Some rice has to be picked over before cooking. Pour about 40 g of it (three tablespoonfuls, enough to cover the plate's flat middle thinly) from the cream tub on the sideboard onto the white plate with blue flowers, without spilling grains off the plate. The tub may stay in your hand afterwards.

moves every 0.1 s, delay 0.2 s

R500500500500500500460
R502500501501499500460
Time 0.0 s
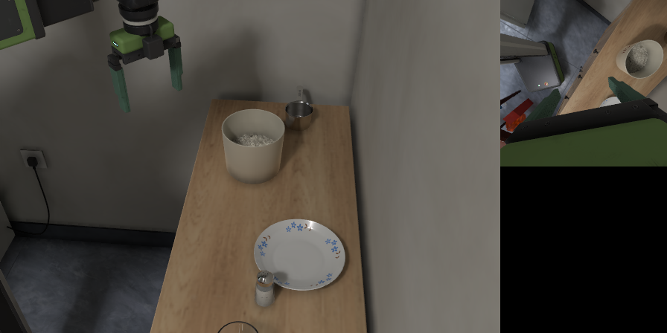C541 R453652475500600500578500563110e434585458

R504500504501496499460
R508500509503491497460
R513499516504485495500
R517499521506480493500
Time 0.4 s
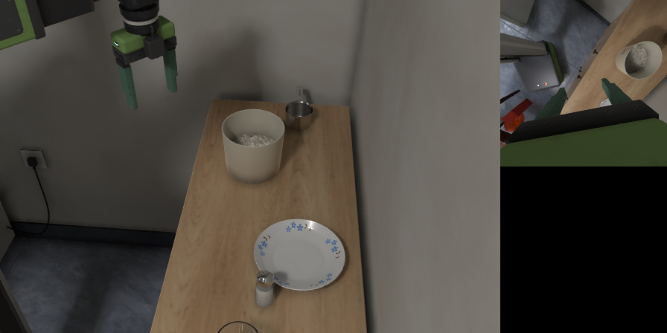C541 R454652475501600501576499565074e435585458

R520498524506478492500
R521497525506477491500
R521497525506477491500
R521496525505477490500
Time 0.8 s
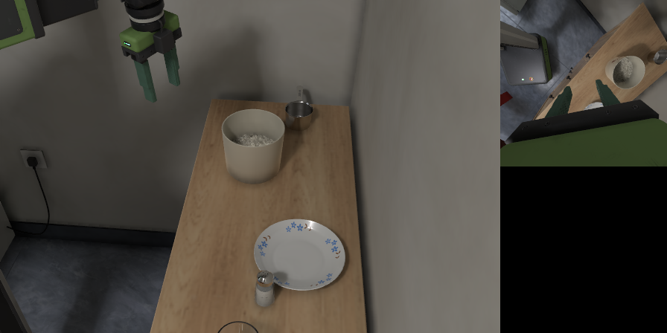C541 R459652482507600507561490579056e436585460

R520495525505477490500
R520495525505477489500
R520494525505477489500
R521493525504477488500
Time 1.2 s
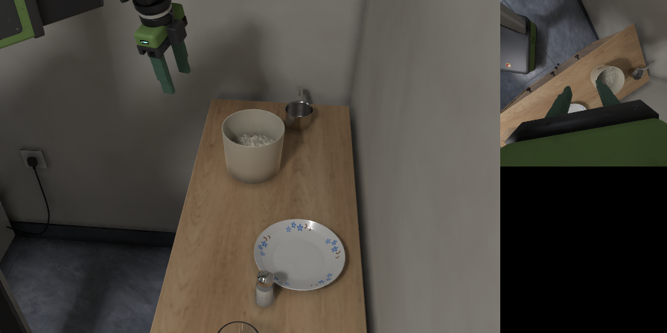C541 R466651490515598516535480591056e438585463

R521492525503477488500
R520491525503477487500
R520491525503478487500
R519490525503478486500
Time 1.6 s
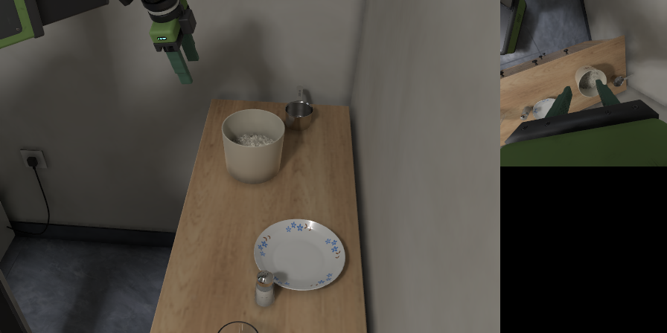C541 R472649497521595523512474596056e439585465

R519490525502479486500
R519489524501479485500
R519488524501479485500
R519487524501479485500
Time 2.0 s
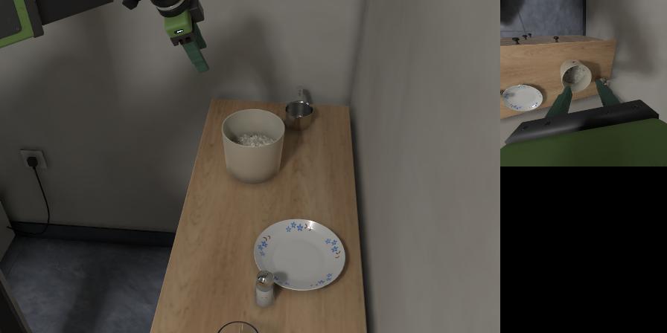C541 R479646506529590532482472594056e441585468

R519487524500479484500
R519486523500480484500
R518485523499480483500
R518485523499481483500
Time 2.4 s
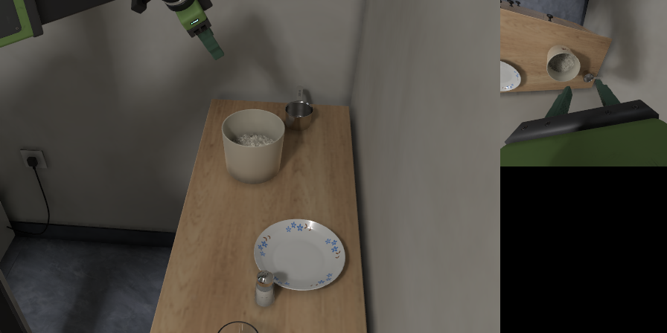C541 R485642514535585540457477587056e443585470

R518484523499481482500
R518484522499482482500
R517483522499482481500
R516484520498483482500
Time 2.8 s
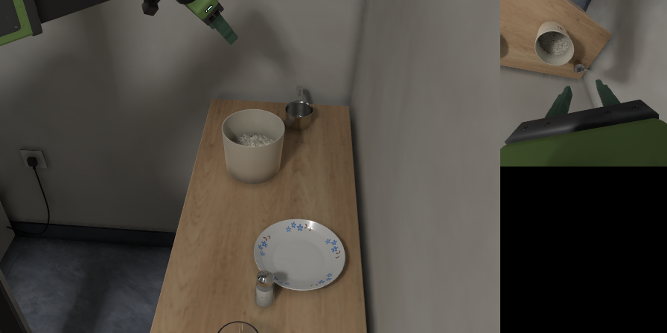C541 R490638520541579545438487578056e444585472

R515484519498485483500
R512487515499488486500
R509490511499491489500
R505493506
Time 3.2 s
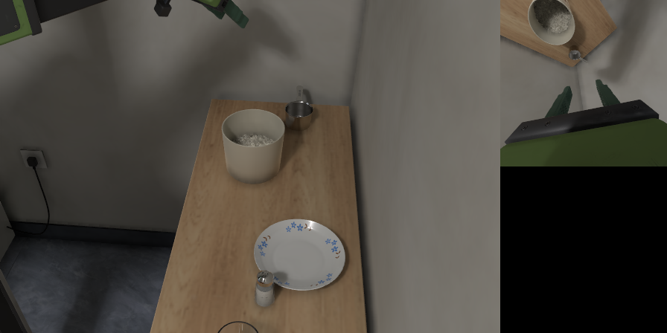C541 R495633526546572552424502565056e445585474

R503496503500497496500
hold
hold
hold
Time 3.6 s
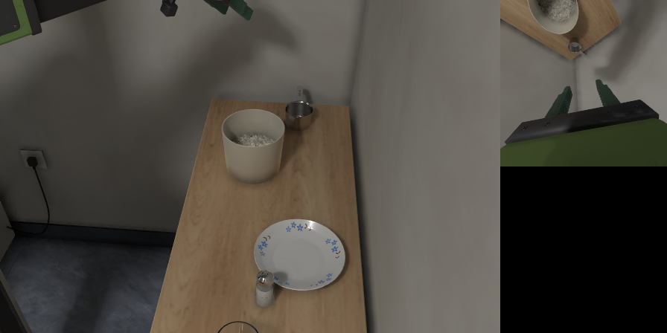C541 R496631529548569554421508560056e446585475

hold
R500501500
R500505500e499506500
R500510500e499511500
R500517500e499517500
R500523500e500523501
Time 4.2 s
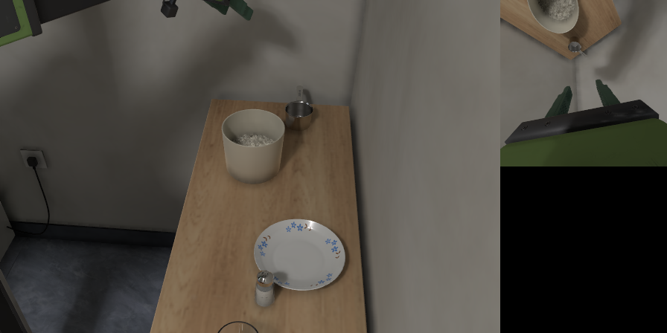C541 R496632529548569554421508560056e446586475

R500530500e501527502
R500535500e502530503
R500537500e502531503
R500537500e502531503
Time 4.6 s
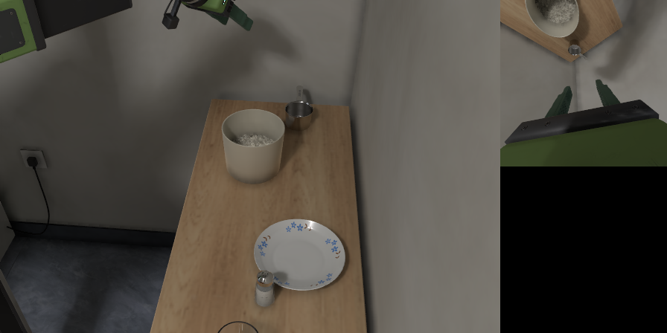C541 R496640529548569554421508560056e446594475

R500535499e501531501
R500535499e501531501
R500535499e501531501
R501535500e501531501
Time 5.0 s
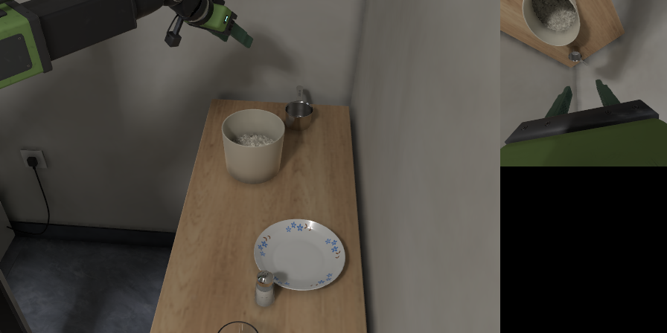C541 R496650529548570553421508560056e446602476

R501534500e500531501
R500534500e500531501
R500533500e500531500
R500535500e500531501
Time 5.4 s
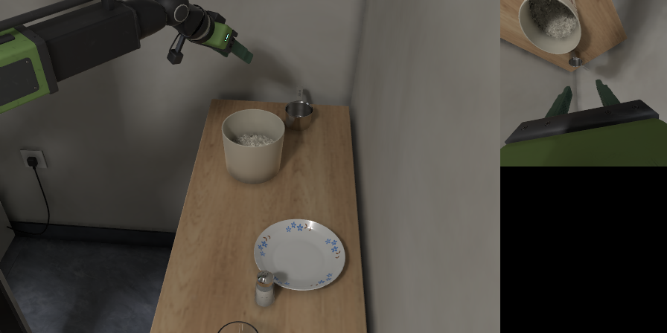C541 R496660529548570553421508560056e446612476

R500534500e500531501
R500535499e500531501
R500534499e500531500
R500535499e500531501
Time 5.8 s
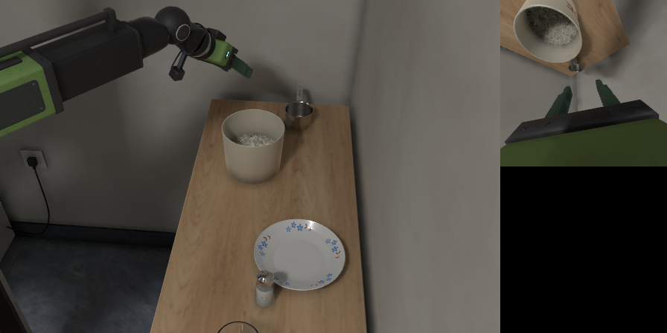C541 R496671529548570553421508560056e446624476

R500534500e500531501
R500534500e500531501
R500533500e500531500
R500530500e499531499
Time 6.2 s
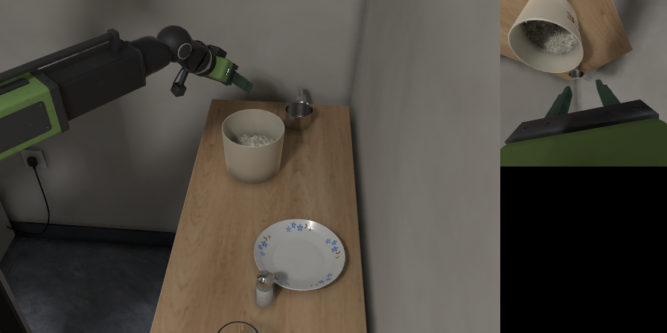C541 R496680529548570553421508560056e446632476

R500525500e498528498
R500518500e498521498
Re499512499
hold
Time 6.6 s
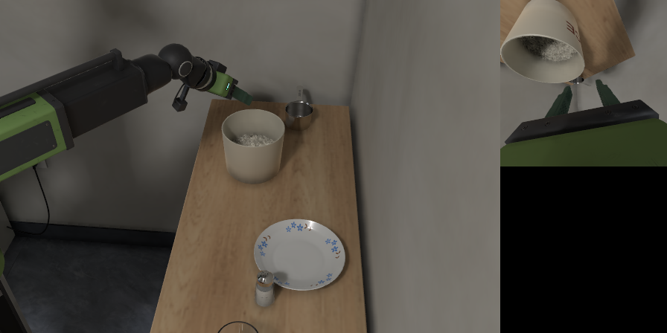C541 R496689529548569554421508560056e446641475

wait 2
R501501499
R501504499e500504500
R500511499e500511500
R500520500e500520500
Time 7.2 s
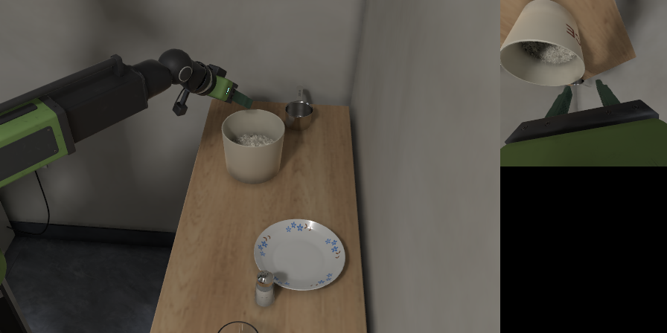C541 R496690529548569554421508560056e446644475

R500529500e501526502
R500536500e502530503
R500537500e502531503
R500536500e501531502
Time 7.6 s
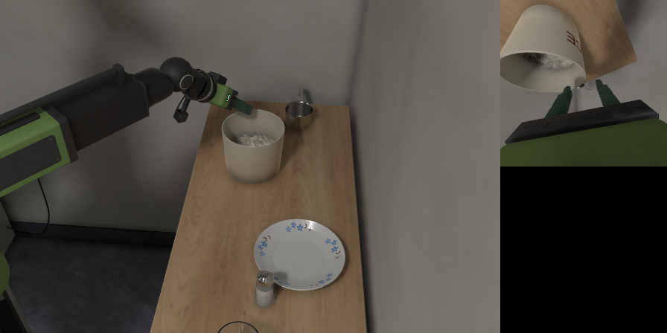C541 R496697529548569554421508560056e446649475

R500535500e501531501
R500531500e499531499
R500524500e498528498
hold
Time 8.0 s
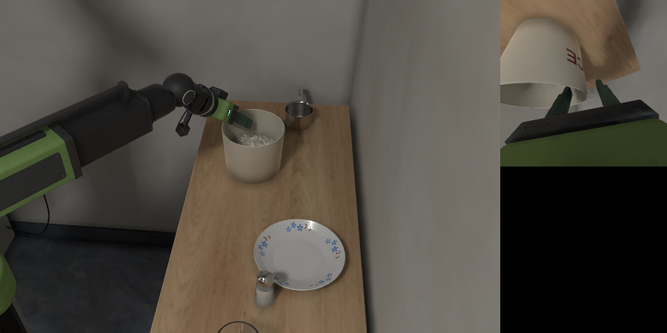C541 R496707529548570553421508560056e446659476

hold
hold
hold
R500500499500500500460
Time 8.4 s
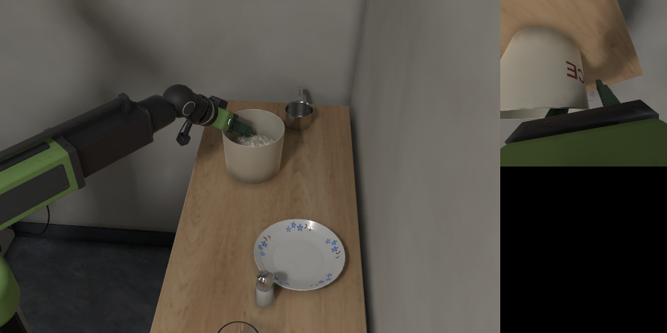C541 R496712529548569554421508560056e446666475

R500500499500500500460
R500500499500500500460
R500500500500500500466
hold
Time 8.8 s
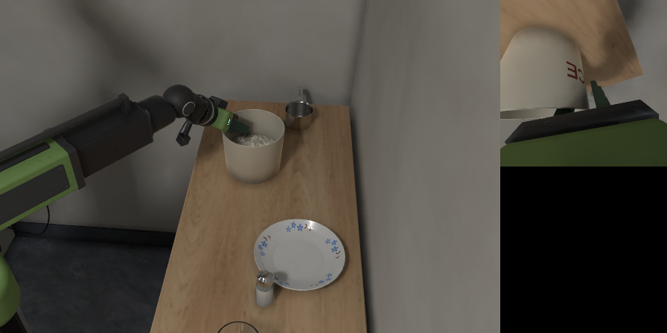C541 R496712529548569554421508560020e446666475

hold
hold
hold
hold
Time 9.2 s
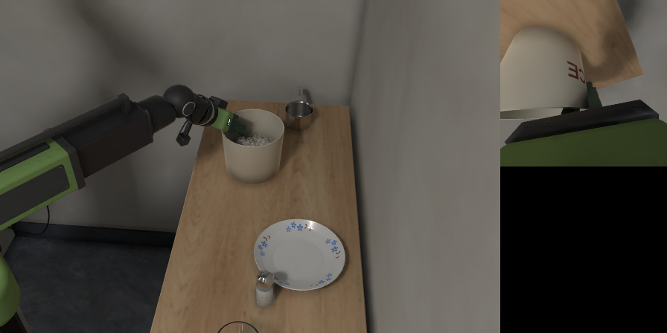C541 R496712528548569554421508560016e446666475

hold
R501499500
R501493500e499494501
R501485500e499485501
R500474500e498477500
R499466499e497472500
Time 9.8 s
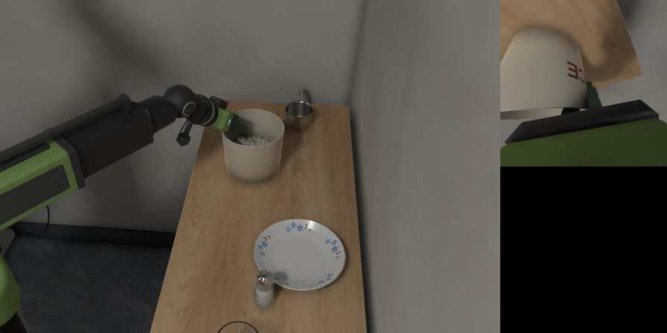C541 R496712529548569554421507560016e446666475

R500465499e496469500
R500470499e498470502
R500476498e499478502
R500486499498500498500e498488502
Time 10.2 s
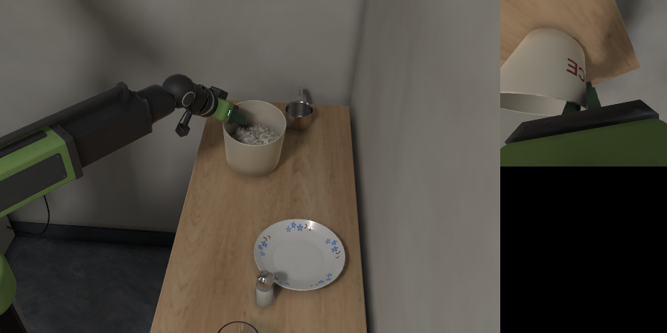C541 R496704529548568555421507560014e446658475

Re498495501
R499497499
hold
hold
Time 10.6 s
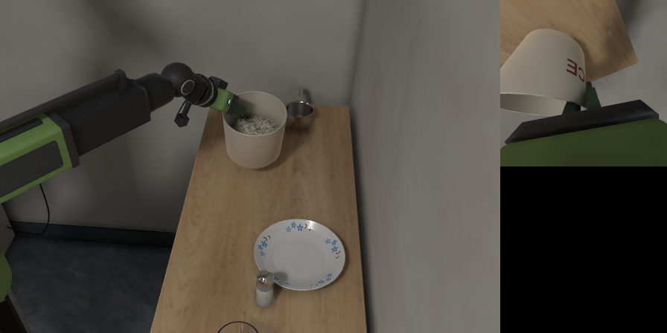C541 R496698529548569555421508560014e446652475

hold
R500499498
R501499496500501500500
R503498491502503502500
R506497484506506506500
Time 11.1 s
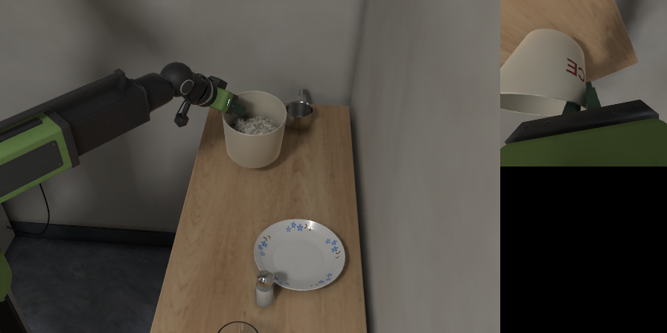C541 R496698529548569555421508560014e446652475

R510495476510509509500
R513493470513511511500
R516491467515512512500
R518489466516512512500
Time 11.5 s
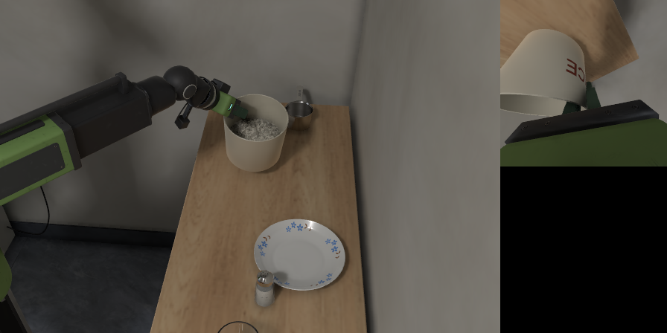C541 R498697524546568557425496565014e449652468

R520488465516512512500
R521486465517512512500
R522484464517513511500
R523482463518513510500
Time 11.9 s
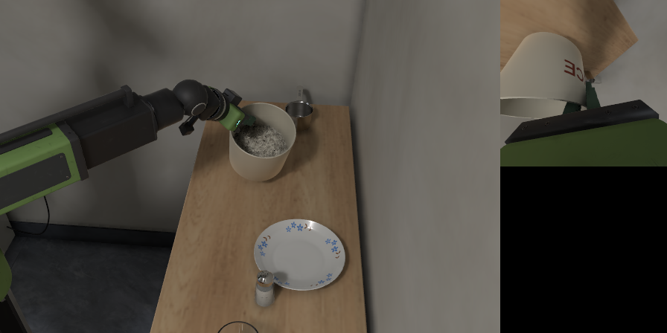C541 R504694514545563563435474572012e454652455

R524480461518513510500
R525478460519512509500
R525476459519512508500
R525475458519512507500
